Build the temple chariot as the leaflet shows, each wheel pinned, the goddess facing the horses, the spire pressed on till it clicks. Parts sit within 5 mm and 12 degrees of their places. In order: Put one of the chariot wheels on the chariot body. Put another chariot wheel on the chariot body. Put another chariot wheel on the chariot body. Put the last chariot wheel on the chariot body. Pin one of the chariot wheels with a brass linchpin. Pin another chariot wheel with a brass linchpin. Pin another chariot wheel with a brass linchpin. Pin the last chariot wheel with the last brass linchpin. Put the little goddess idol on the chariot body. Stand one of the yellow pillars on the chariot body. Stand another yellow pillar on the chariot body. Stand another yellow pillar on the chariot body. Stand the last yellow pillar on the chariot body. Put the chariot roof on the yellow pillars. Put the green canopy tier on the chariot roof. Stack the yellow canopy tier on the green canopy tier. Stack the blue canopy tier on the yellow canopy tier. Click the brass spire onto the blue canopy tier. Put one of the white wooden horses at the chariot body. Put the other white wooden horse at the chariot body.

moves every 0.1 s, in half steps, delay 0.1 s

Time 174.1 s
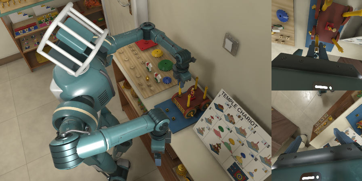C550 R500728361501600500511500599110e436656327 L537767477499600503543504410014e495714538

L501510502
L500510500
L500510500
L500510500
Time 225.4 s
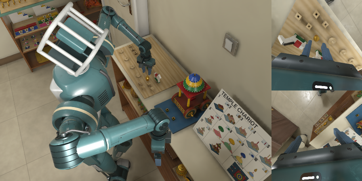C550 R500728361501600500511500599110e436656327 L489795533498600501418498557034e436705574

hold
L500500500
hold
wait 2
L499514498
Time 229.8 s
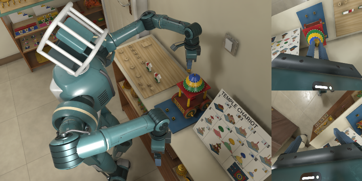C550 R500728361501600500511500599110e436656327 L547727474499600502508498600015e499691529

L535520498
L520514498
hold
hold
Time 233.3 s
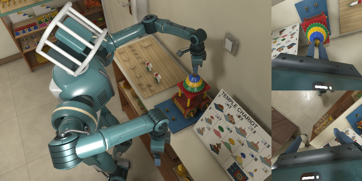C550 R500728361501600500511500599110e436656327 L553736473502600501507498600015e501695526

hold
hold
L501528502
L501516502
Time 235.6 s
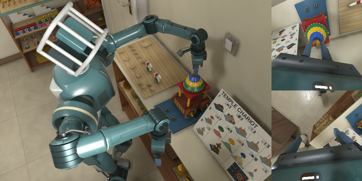C550 R500728361501600500511500599110e436656327 L553736474501600502507498600031e501695525

L498462501
L495456504
L490460509
L478468525
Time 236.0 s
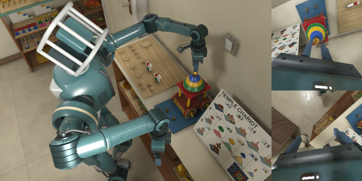C550 R500728361501600500511500599110e436656327 L553729474501600502507498600031e501692525

L464478542500500500504e478492546
L450508558e464504571
L437538570501502502500
L434558573501510504500
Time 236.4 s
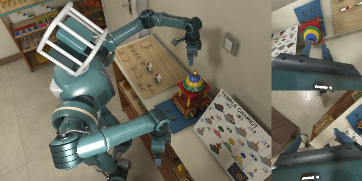C550 R500728361501600500511500599110e436656327 L546725482501600502507498600035e496691535

L437564570504520505500
L440570567507534510500
L442572565510546514500
L445574564511552516500
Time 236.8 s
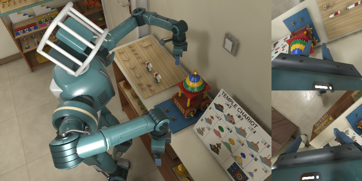C550 R500728361501600500511500599110e436656327 L532739498497600505522496597035e484699551

L445578564511552516500
L447580561510552514500e458520533
L449580561508552514500e457514531
L450584558509552516500
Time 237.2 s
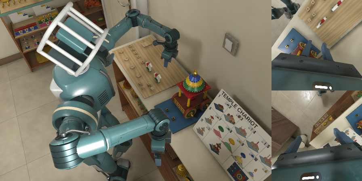C550 R500728361501600500511500599110e436656327 L519756511489598515558494581035e475705560

L453586555510552514500
L460584549510546512500
L467580543507538510500
L476568532504524507500
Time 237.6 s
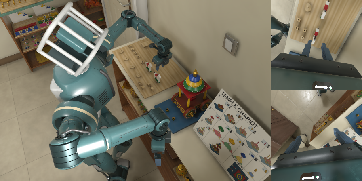C550 R500728361501600500511500599110e436656327 L509774523486596526585498553035e467709564

L483552520503512503500
L491532511
L495518506
L499508502
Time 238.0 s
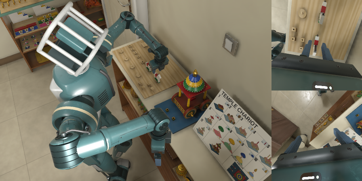C550 R500728361501600500511500599110e436656327 L505786528486594530591500542035e464712566

hold
hold
hold
L500520500
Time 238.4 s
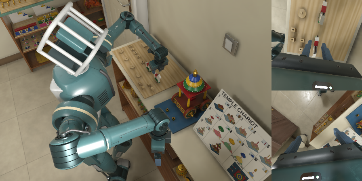C550 R500728361501600500511500599110e436656327 L505787529486594530590500543035e464712566

L500538500501498502500
L501540502
L502534499
L500524500
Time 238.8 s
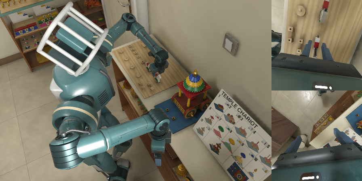C550 R500728361501600500511500599110e436656327 L505794529485594530590501544035e466714565

L500516500
L500508500
hold
hold
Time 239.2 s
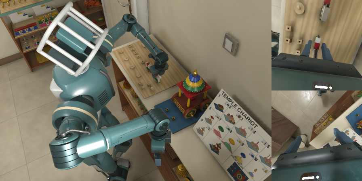C550 R500728361501600500511500599110e436656327 L505797529485594530590501543035e467715564

L500500500500500500473
hold
hold
hold
hold
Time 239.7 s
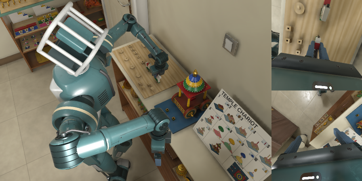C550 R500728361501600500511500599110e436656327 L505797529485594530590501544016e467715564

hold
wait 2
L500482500
L499464498
L498464492500502500500
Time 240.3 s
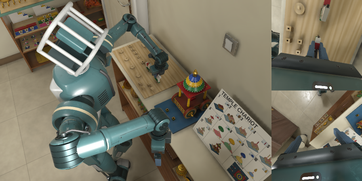C550 R500728361501600500511500599110e436656327 L505796529485594530590501543015e466715564

L493472483500506500500
L486476465500516500500e511492495
L479478442500530500500e522494490
L478484425500542500500e539502476
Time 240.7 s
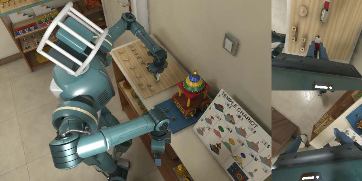C550 R500728361501600500511500599110e436656327 L503789525487594531592501538015e467713564

L482490416501550502500
L489492412501554502500
L497494409498554501500
L503496410498554501500
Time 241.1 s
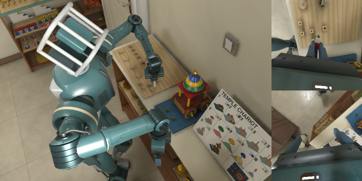C550 R500728361501600500511500599110e436656327 L500786507498594534600501503015e477715557

L510498405498556501500
L519500407500556500500e562502428
L526500411499554498500
L535500411498554499500
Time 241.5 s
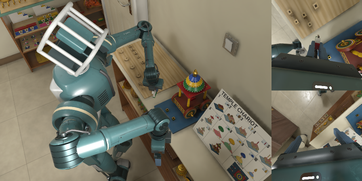C550 R500728361501600500511500599110e436656327 L502786487511594532593502462015e491717543

L540502414498554501500
L547502418498556501500
L552504420498554499500
L558506425498548499500
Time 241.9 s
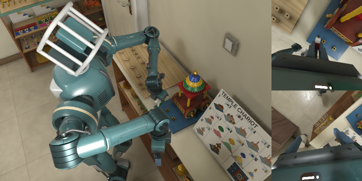C550 R500728361501600500511500599110e436656327 L511786468522594524569502428015e500716528

L559506431499542498500
L552506443499528498500
L540506459498512499500
L524506476498504501500
